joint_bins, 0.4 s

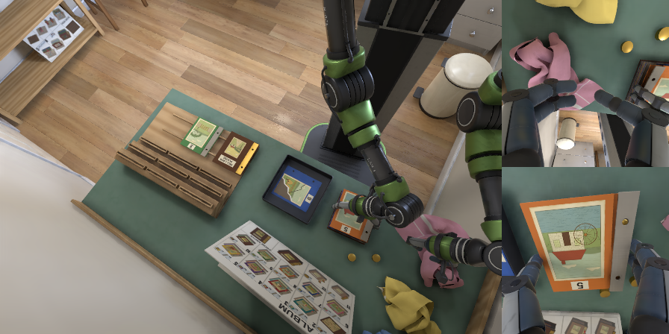R joints -45 22 53 -25 -105 -40, 424 66 45, 0 2 -100, 7 100 2, 124, tips 0 -73 145, 12 69 147, -12 68 147. L joints 15 6 87 39 -105 76, 480 262 115, 0 -1 -100, -9 -100 1, 23, tips 0 21 130, 12 -19 130, -12 -19 130. Torso joints 789. Base. Camera 677 -95 1011, -29 -23 -93, -36 92 -12

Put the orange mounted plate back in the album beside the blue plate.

128 128 127 128 130 128 222 128 128 128 128 128 128 128 128 128 128 128 128 128 128 128 45 128 128 128 128 128 128 128 128 128 128 128 128 128
